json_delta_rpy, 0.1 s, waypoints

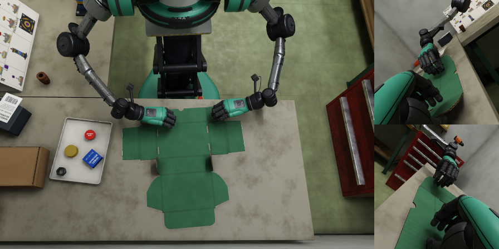R 418 -75 23, 3 37 -93, 8 92 37, 20, tips 15 31 124, 21 66 125, 4 66 125, -12 67 122, -28 69 109. L 405 144 35, 4 -47 -88, -8 88 -47, 23, tips 15 -28 124, 21 -66 126, 4 -66 125, -12 -66 122, -28 -69 109. Base. Camera 831 -53 1111, -33 5 -94, 7 100 3

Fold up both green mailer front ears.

{"right": {"position": {"x": -0.5, "y": 2.2, "z": -6.2}, "rotation": {"roll": 0.6, "pitch": 0.0, "yaw": 0.0}, "grip": 0.26, "thumb": {"thumb_x": -1.0, "thumb_y": -5.0, "thumb_z": 1.0}, "index": {"index_x": 0.0, "index_y": 0.1, "index_z": 0.0}, "ring": {"ring_x": 0.0, "ring_y": -0.6, "ring_z": 0.0}, "little": {"little_x": 0.1, "little_y": -0.1, "little_z": 0.0}}, "left": {"position": {"x": -1.5, "y": -19.9, "z": 20.0}, "rotation": {"roll": -0.1, "pitch": 0.1, "yaw": 0.0}, "thumb": {"thumb_x": 0.4, "thumb_y": -0.7, "thumb_z": 0.6}, "index": {"index_x": 0.0, "index_y": -0.2, "index_z": 0.0}, "middle": {"middle_x": 0.0, "middle_y": -0.1, "middle_z": 0.1}, "ring": {"ring_x": 0.0, "ring_y": -0.4, "ring_z": 0.0}, "little": {"little_x": 0.0, "little_y": 0.7, "little_z": 0.1}}, "base": {"forward": 0.3, "left": 0.3, "turn_left": 0.0}}
